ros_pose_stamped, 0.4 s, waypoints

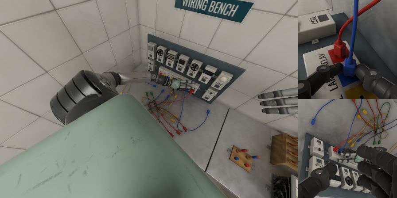R 504 -73 1298, 5 44 -89, -87 46 18, 27, tips 0 -23 145, 23 21 146, 0 21 146, -23 21 146. L 652 247 942, 65 -66 -37, -5 45 -89, 14, tips 0 19 143, 23 -78 145, 0 -12 146, -23 -78 145. Base. Camera 100 55 1572, 35 42 -84, 77 -64 0
right_pose: {position: {x: 0.5039, y: -0.0727, z: 1.2980}, orientation: {x: -0.484, y: 0.844, z: 0.185, w: 0.135}}
right_gripper: {position: 0.0268}
right_thumb: {thumb_x: 0.0000, thumb_y: -0.0231, thumb_z: 0.1448}
right_index: {index_x: 0.0230, index_y: 0.0215, index_z: 0.1463}
right_middle: {middle_x: 0.0000, middle_y: 0.0215, middle_z: 0.1463}
right_ring: {ring_x: -0.0230, ring_y: 0.0215, ring_z: 0.1463}
left_pose: {position: {x: 0.6518, y: 0.2469, z: 0.9421}, orientation: {x: -0.203, y: 0.803, z: -0.482, w: 0.286}}
left_gripper: {position: 0.0138}
left_thumb: {thumb_x: 0.0000, thumb_y: 0.0191, thumb_z: 0.1435}
left_index: {index_x: 0.0230, index_y: -0.0777, index_z: 0.1448}
left_middle: {middle_x: 0.0000, middle_y: -0.0125, middle_z: 0.1461}
left_ring: {ring_x: -0.0230, ring_y: -0.0779, ring_z: 0.1451}
base: {forward: 0.0000, left: 0.0000, turn_left: 0.000}

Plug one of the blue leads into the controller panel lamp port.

right_pose: {position: {x: 0.5037, y: -0.0729, z: 1.2980}, orientation: {x: -0.484, y: 0.844, z: 0.186, w: 0.135}}
right_gripper: {position: 0.0267}
right_thumb: {thumb_x: 0.0000, thumb_y: -0.0230, thumb_z: 0.1444}
right_index: {index_x: 0.0230, index_y: 0.0216, index_z: 0.1463}
right_middle: {middle_x: 0.0000, middle_y: 0.0216, middle_z: 0.1463}
right_ring: {ring_x: -0.0230, ring_y: 0.0216, ring_z: 0.1463}
left_pose: {position: {x: 0.6120, y: 0.2618, z: 0.9527}, orientation: {x: -0.198, y: 0.808, z: -0.475, w: 0.287}}
left_gripper: {position: 0.0298}
left_thumb: {thumb_x: 0.0000, thumb_y: 0.0260, thumb_z: 0.1443}
left_index: {index_x: 0.0230, index_y: -0.0917, index_z: 0.1371}
left_middle: {middle_x: 0.0000, middle_y: -0.0221, middle_z: 0.1464}
left_ring: {ring_x: -0.0230, ring_y: -0.0939, ring_z: 0.1359}
base: {forward: 0.0001, left: 0.0000, turn_left: 0.000}
